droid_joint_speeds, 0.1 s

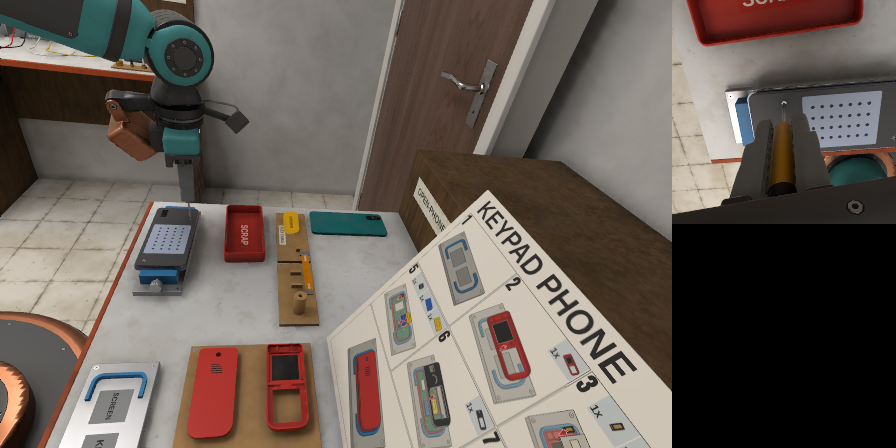R joints -34 -13 124 0 70 -163, 424 244 96, 0 0 -100, 29 -96 0, 14. Camera 628 -303 450, 8 82 -57, 99 1 15

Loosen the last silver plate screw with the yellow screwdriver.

[0.01, -0.01, 0.01, 0.00, 0.00, -0.01, 1.00]
